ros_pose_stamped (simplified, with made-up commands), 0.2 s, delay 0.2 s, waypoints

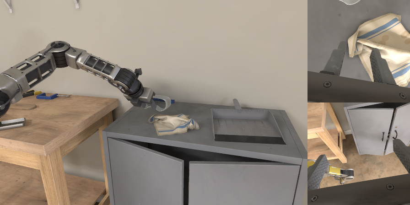R 340 -60 1235, 0 83 -56, 100 4 5, 110. L 397 634 988, 13 70 -71, 98 -17 0, 41. Camera 728 -205 1306, -33 89 -32, 94 33 -3
right_pose: {position: {x: 0.3397, y: -0.0597, z: 1.2354}, orientation: {x: -0.604, y: -0.644, z: -0.340, w: 0.322}}
right_gripper: {position: 0.1100}
left_pose: {position: {x: 0.3973, y: 0.6337, z: 0.9878}, orientation: {x: -0.708, y: -0.594, z: -0.294, w: 0.244}}
left_gripper: {position: 0.0412}

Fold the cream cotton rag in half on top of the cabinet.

right_pose: {position: {x: 0.3396, y: -0.0597, z: 1.2344}, orientation: {x: -0.604, y: -0.644, z: -0.340, w: 0.322}}
left_pose: {position: {x: 0.3938, y: 0.6431, z: 0.9477}, orientation: {x: -0.709, y: -0.592, z: -0.293, w: 0.246}}
left_gripper: {position: 0.0322}
